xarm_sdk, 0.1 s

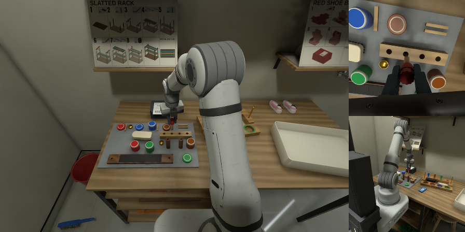R 577 162 142, 0 0 -100, 25 -97 0, 22. Base. Head 0 44. Camera 6 150 733, 72 0 -69, 0 -100 0
arm.set_servo_cartesian([576.5, 162.2, 141.8, 179.9, -0.3, 14.5])
arm.set_gripper_position(173)
base.move(0.0, 0.0, 0.0)
head.move(0.0, 44.0)

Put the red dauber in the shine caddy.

arm.set_servo_cartesian([584.5, 140.4, 191.1, 180.0, 0.0, 13.8])
arm.set_gripper_position(96)
